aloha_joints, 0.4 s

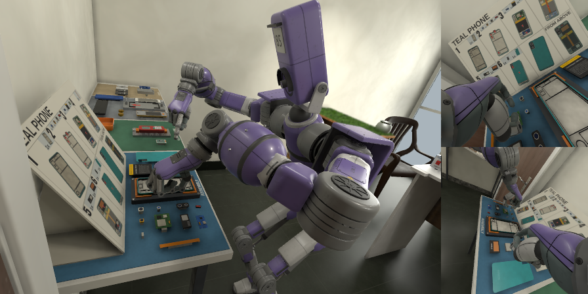R joints 111 65 -50 118 99 -79 -2, 469 -186 122, 0 0 -100, 58 82 0, 0, tips 33 78 94, 29 110 121, 5 40 64, -10 37 59. L joints 131 42 -87 117 59 -85 78, 552 99 63, 3 0 -100, -100 -4 -3, 6, tips 17 -32 106, 18 -62 107, 6 -44 75, -10 -40 66. Torso joints 289. Base. Camera 643 568 442, -38 -82 -42, -93 34 17
[2.287, 0.732, -1.523, 2.035, 1.036, -1.490, 1.357, 0.06, 0.017, -0.032, 0.106, 0.018, -0.062, 0.107, 0.006, -0.044, 0.075, -0.010, -0.040, 0.066, 1.938, 1.133, -0.880, 2.054, 1.728, -1.385, -0.037, 0.00, 0.033, 0.078, 0.094, 0.029, 0.110, 0.121, 0.005, 0.040, 0.064, -0.010, 0.037, 0.059, 0.289, 0.000, 0.000, 0.000]

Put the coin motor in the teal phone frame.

[2.244, 0.685, -1.572, 1.978, 0.961, -1.439, 1.387, 0.06, 0.017, -0.032, 0.106, 0.017, -0.062, 0.107, 0.006, -0.044, 0.074, -0.011, -0.040, 0.066, 1.937, 1.134, -0.880, 2.054, 1.728, -1.384, -0.038, 0.00, 0.032, 0.078, 0.095, 0.029, 0.110, 0.121, 0.005, 0.040, 0.064, -0.010, 0.037, 0.059, 0.289, 0.000, 0.000, 0.000]
